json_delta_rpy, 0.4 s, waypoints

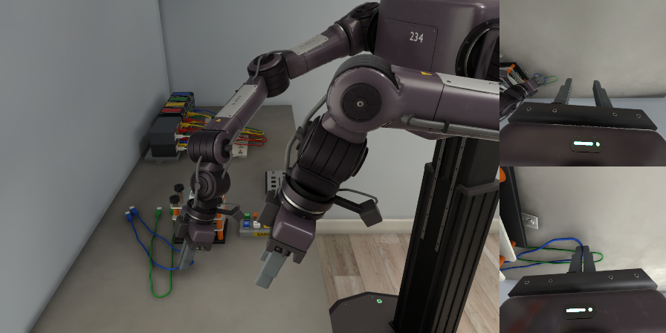R 650 -1 32, 38 4 -93, -10 100 0, 3. L 556 295 248, 33 -17 -93, 47 88 0, 40. Base. Camera 700 698 640, -26 -84 -47, -95 31 -3

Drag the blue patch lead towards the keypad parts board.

{"right": {"position": {"x": 15.4, "y": -20.9, "z": 154.1}, "rotation": {"roll": 0.3, "pitch": -1.7, "yaw": 7.9}, "grip": 0.00}, "left": {"position": {"x": -0.4, "y": -0.1, "z": 0.3}, "rotation": {"roll": 0.1, "pitch": 0.0, "yaw": 0.0}}}
